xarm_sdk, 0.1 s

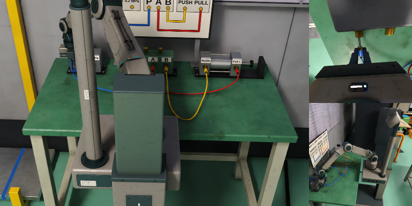R 583 342 65, -2 -1 -100, 0 -100 1, 13. Base. Camera -1000 -41 1008, 81 0 -58, 1 -100 2
arm.set_servo_cartesian([583.1, 342.0, 65.2, 179.7, 1.0, -0.1])
arm.set_gripper_position(104)
base.move(0.0, 0.0, 0.0)

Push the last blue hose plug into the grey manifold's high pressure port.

arm.set_servo_cartesian([592.0, 341.2, 65.0, 179.8, 1.0, -0.2])
arm.set_gripper_position(3)
base.move(0.1, 0.0, 0.0)
